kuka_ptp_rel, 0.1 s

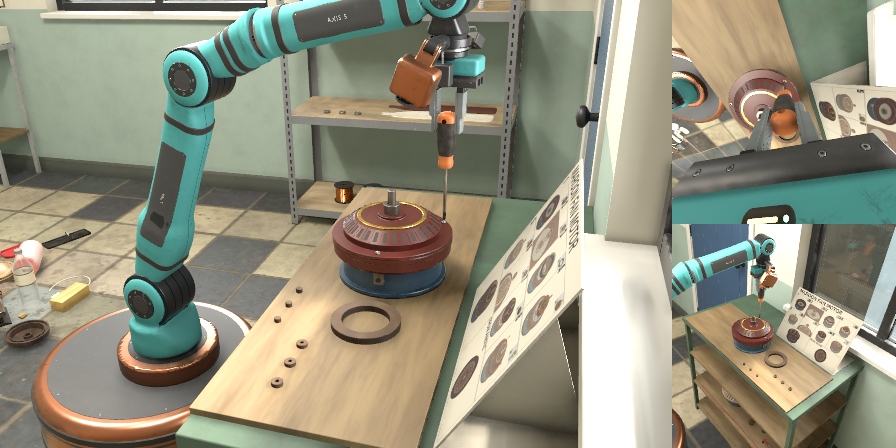R joints 14 16 61 0 103 91, 773 -178 288, 0 1 -100, 96 -27 0, 31. Base. Camera 832 -1323 620, -21 89 -41, 98 21 -4

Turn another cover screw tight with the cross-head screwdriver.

PTP_REL {A1 0.06, A2 0.07, A3 -0.13, A4 0.11, A5 0.14, A6 -11.74}
GRIP(0.0)
